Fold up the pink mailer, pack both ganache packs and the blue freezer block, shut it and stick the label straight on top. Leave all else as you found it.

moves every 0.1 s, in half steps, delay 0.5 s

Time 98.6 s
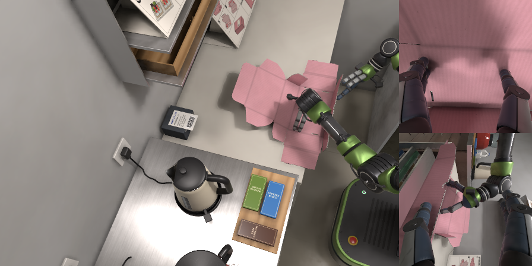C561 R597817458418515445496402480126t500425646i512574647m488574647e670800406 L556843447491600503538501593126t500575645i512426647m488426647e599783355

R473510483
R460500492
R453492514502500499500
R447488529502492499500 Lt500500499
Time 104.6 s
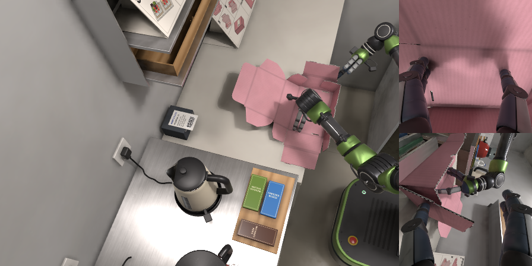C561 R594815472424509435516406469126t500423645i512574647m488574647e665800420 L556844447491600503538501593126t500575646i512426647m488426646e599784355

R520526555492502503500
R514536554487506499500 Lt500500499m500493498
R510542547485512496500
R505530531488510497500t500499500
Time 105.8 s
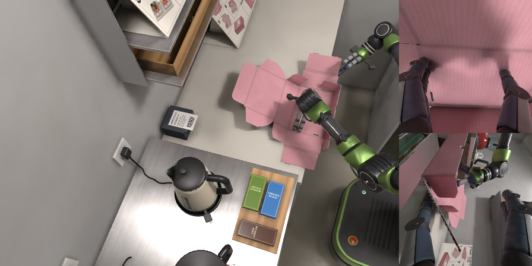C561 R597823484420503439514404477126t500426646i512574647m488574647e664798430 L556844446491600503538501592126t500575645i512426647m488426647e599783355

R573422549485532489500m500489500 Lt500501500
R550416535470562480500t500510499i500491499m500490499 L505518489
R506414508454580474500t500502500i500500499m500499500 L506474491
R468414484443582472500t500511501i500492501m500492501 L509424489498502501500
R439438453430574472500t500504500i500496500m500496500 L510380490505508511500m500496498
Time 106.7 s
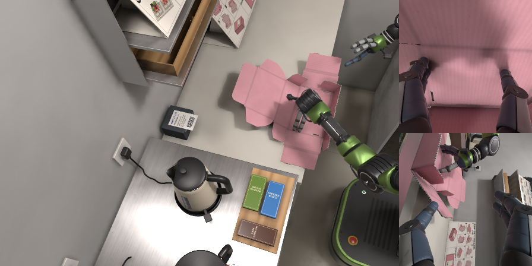C561 R607808492406506465498401490103t500439646i512560647m488559647e667799424 L556843446491600502538501592126t500576645i512426647m488425646e599784354

R408524401421552449500t500497499i500501499m500501499 L553436402519562587500m500502501
R412538410424552444500 L557446389509564590500
R419552423431554439500i500503500 L560450382501564593500
R433570445436556436500m500502500 L561450376493564592500
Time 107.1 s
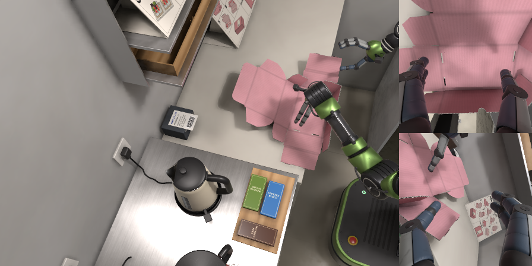C561 R593801481402521506484412545094t500445646i512555647m488555647e670800406 L558820443473595514550501587126t500575645i512426647m488424645e607791344

R448578463440560432500 L563452372486564592500
R463582480445562428500 L564458371478564588500
R475582489451560427500 L566474373469564587500
R481592494462548431500 L564514384459566579500
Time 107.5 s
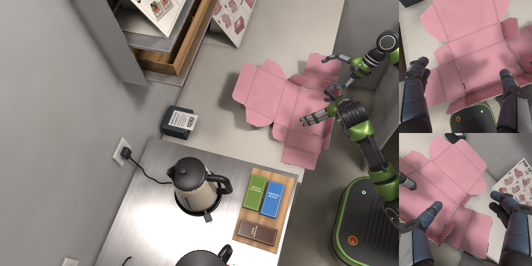C561 R577807466420556519484450585092t500445645i512554646m488554646e669800411 L566808426439568541572526564126t500575645i512426647m488426646e623800317

R488598497471534440500 L556558407449566572500
R494592499482518461500 L535598452444568566500
R499576498 L512618499444568563500
R502562499 L486622542447570563500
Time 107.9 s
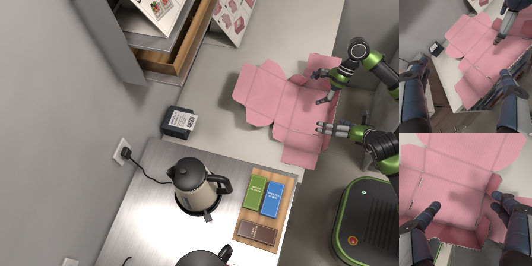C561 R569822460458589515507486599094t500444645i512555647m488555647e656799421 L577799404431536563565570531126t500575645i512426647m488426647e636796285

R503550500 L474610566454568559500
R503532500 L477572554468548541500
L486536528
L494510509494506505500
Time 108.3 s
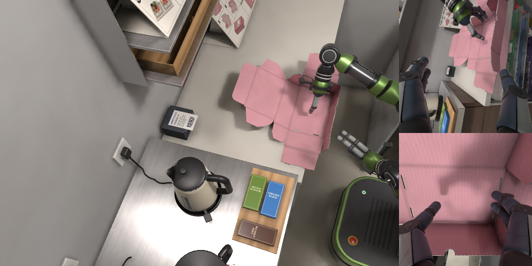C561 R567837459491599504523498597094t500444645i512555647m488555647e647796426 L585807391444529578535593491126t500575645i512426647m488426647e643790271

Rm500499502
Rt500500502
Rm500498502
Rm500498502
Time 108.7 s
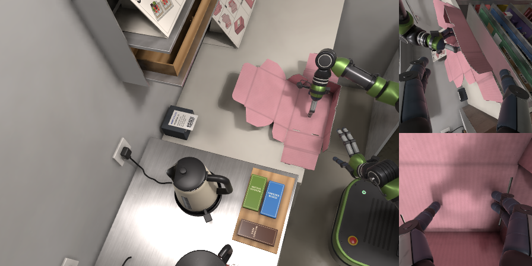C561 R567843459492600503524499597095t500443645i512555647m488556645e646796426 L582827400467536587489590458126t500575645i512426647m488426647e640795282

R503530500502500499500t500501501m500498502 L498500504
Rt500501501 L496500505
hold
L496502505
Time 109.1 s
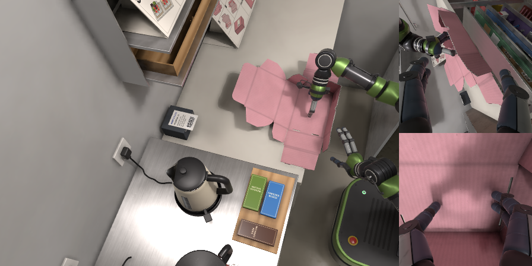C561 R567843459492600503524499597095t500444645i512555647m488556646e646796427 L582827400468537587488590457126t500575645i512426647m488426647e640795282

hold
Rm500498502
hold
L499500513
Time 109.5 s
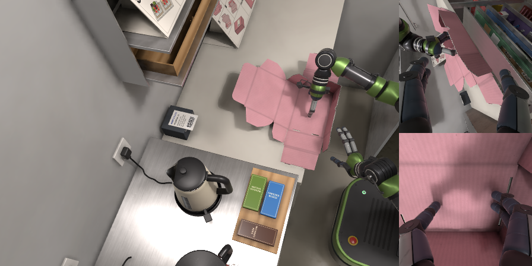C561 R567843459492600503524499597095t500443646i512555647m488555646e646796427 L582827400468537587488590457126t500575645i512426647m488426647e640795283

L499500536
L497500554
Rt500502501 L496500560
Rt500502500 L487498547
L466494525
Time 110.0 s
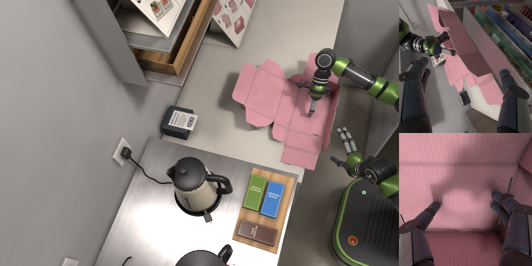C561 R567843459492600503524499597095t500443646i512555647m488555647e646796427 L582827401468537587488590457126t500575645i512426647m488426647e639795283

L447488512500504500500
L439486512500512500500
L442484522500520500500
L448484533497524500500
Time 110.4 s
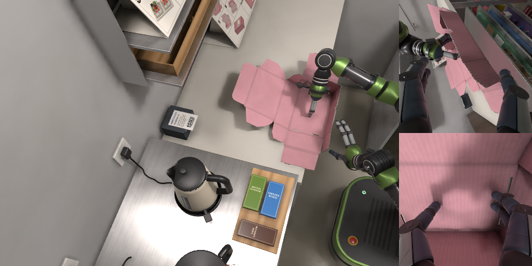C561 R567843459493600503524499597095t500443646i512555647m488555647e646796427 L581827410468537587488590457126t500575645i512426647m488426647e635798290

L455484543498526501500
L464486553500526500500
Rt500502502 L478490558500526500500
L493492565500526500500
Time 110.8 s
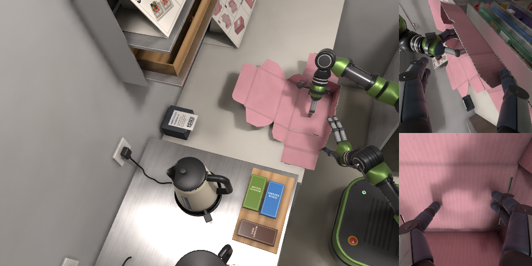C561 R567843459493600504524498597095t500444645i512555647m488555647e646796427 L574825412472537589486590458126t500575645i512426647m488426647e634799295

Rt500503502 L506496565500528500500t500499501
L520500562500528500500
L533504555500528500500
Rt500501501 L544508547500530500500
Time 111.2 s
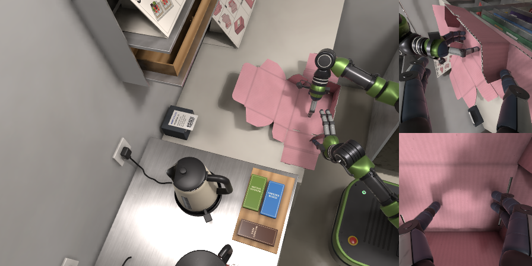C561 R567843459493600504524498597095t500444645i512555647m488555647e646796427 L567822419486537592480590460126t500576645i512426647m488426647e629800306

Rt500504500i500497500m500497500 L552510537500530500500
Rt500507500i500495500m500494500 L559516524500532500500t500498501
Rt500510501i500493501m500493501 L554514513500528500500
Rt500508501i500496500m500494501 L534510505
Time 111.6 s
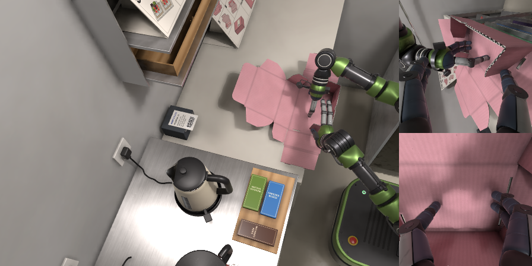C561 R567843459493600503524499597095t500444646i512555647m488555647e646796427 L569821430502537593473590465126t500576645i512426647m488426647e622800315

R504530499t500506501i500499500m500495502 L497500500499500498500t500499500
Rt500505501i500501500m500496502 L455492493499478498500
Rt500504501m500497502 L426486477500462500500
Rt500503501 L420488452500454500500
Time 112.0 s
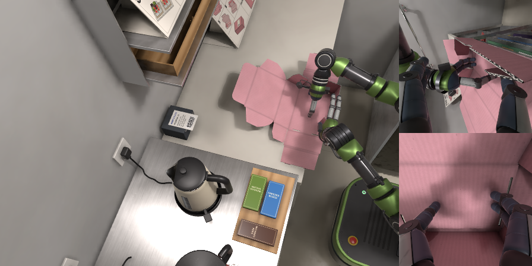C561 R567843459493600503524499597093t500444645i512552647m488556645e646796427 L579823436519537591467589470126t500575646i512426647m488426647e620799319

Rt500502501i500502500m500497501 L437494430500454500500t500501499
Rm500498501 L464502417500458500500
L485504429500466500500
Ri500502500 L495504456500480500500t500501500
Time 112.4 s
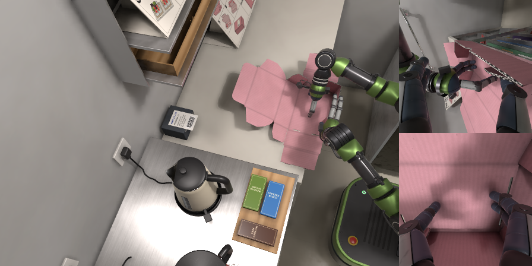C561 R567843459492600503524499597093t500444645i512551647m488556645e646796427 L575823435513538592469589468126t500574646i512426647m488426647e620799319

Rt500501501
hold
hold
hold
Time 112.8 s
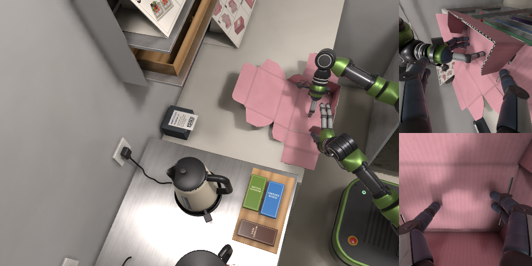C561 R567843459492600503524499597093t500444645i512552647m488556645e646796427 L567822421489538592478589461126t500574645i512426647m488426647e627800309

hold
hold
L500504500
hold
